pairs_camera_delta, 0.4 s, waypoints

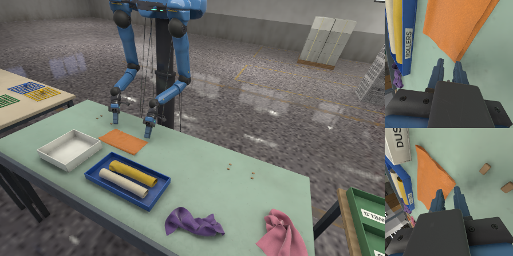R -546 -41 1326, 5 99 -13, -21 14 97, 22. L -298 55 1230, -18 97 -15, 6 16 98, 22. Base. Camera 824, 8 -81 -58

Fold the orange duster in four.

R: position x=+21 y=-29 z=-31 rotation rx=+13.2 ry=-11.3 rz=+4.4 grip=+7 | L: position x=+30 y=-31 z=-28 rotation rx=+10.2 ry=+1.4 rz=+2.3 grip=+6 | base forward=+0 left=+0 turn_left=+0.0
